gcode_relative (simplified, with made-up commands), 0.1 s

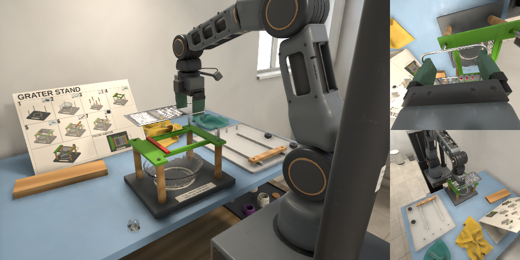R 488 27 1074, 1 0 -100, -100 5 -1, 88. Base. Camera -163 477 1305, 76 -54 -36, -59 -81 -2

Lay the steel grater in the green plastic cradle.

G91 G1 X-15.1 Y-14.8 Z-9.1 A0.0 B0.0 C0.4 S91.6
